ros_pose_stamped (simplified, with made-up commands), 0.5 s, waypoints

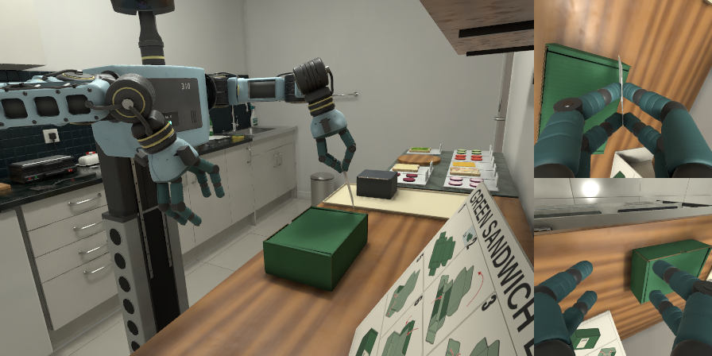R 390 -230 1051, 15 40 -91, 0 92 40, 60, tips 19 -38 131, 19 38 131, -19 37 131, -19 -38 131. L 554 94 1067, 30 12 -95, 91 25 32, 0, tips 19 5 131, 19 -7 131, -19 -6 130, -19 6 130. Base. Camera 808 -658 1247, -51 82 -25, 85 52 -6
right_pose: {position: {x: 0.3902, y: -0.2301, z: 1.0515}, orientation: {x: 0.015, y: 0.976, z: 0.205, w: 0.073}}
right_gripper: {position: 0.0597}
right_thumb: {thumb_x: 0.0187, thumb_y: -0.0382, thumb_z: 0.1310}
right_index: {index_x: 0.0186, index_y: 0.0378, index_z: 0.1310}
right_middle: {middle_x: -0.0186, middle_y: 0.0373, middle_z: 0.1315}
right_ring: {ring_x: -0.0186, ring_y: -0.0376, ring_z: 0.1311}
left_pose: {position: {x: 0.5543, y: 0.0942, z: 1.0668}, orientation: {x: 0.595, y: 0.788, z: 0.139, w: 0.083}}
left_gripper: {position: 0.0000}
left_thumb: {thumb_x: 0.0185, thumb_y: 0.0046, thumb_z: 0.1306}
left_index: {index_x: 0.0186, index_y: -0.0067, index_z: 0.1305}
left_middle: {middle_x: -0.0186, middle_y: -0.0058, middle_z: 0.1299}
left_ring: {ring_x: -0.0186, ring_y: 0.0057, ring_z: 0.1302}
base: {forward: 0.0000, left: 0.0000, turn_left: 0.000}

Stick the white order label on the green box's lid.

right_pose: {position: {x: 0.3902, y: -0.2309, z: 1.0513}, orientation: {x: 0.015, y: 0.976, z: 0.206, w: 0.073}}
right_gripper: {position: 0.0599}
right_thumb: {thumb_x: 0.0187, thumb_y: -0.0386, thumb_z: 0.1313}
right_index: {index_x: 0.0186, index_y: 0.0377, index_z: 0.1308}
right_middle: {middle_x: -0.0186, middle_y: 0.0376, middle_z: 0.1315}
right_ring: {ring_x: -0.0186, ring_y: -0.0379, ring_z: 0.1311}
left_pose: {position: {x: 0.5558, y: -0.0184, z: 1.0717}, orientation: {x: 0.712, y: 0.688, z: 0.098, w: 0.103}}
left_thumb: {thumb_x: 0.0185, thumb_y: -0.0048, thumb_z: 0.1259}
left_index: {index_x: 0.0186, index_y: 0.0081, index_z: 0.1237}
left_middle: {middle_x: -0.0186, middle_y: 0.0078, middle_z: 0.1232}
left_ring: {ring_x: -0.0186, ring_y: -0.0078, ring_z: 0.1234}
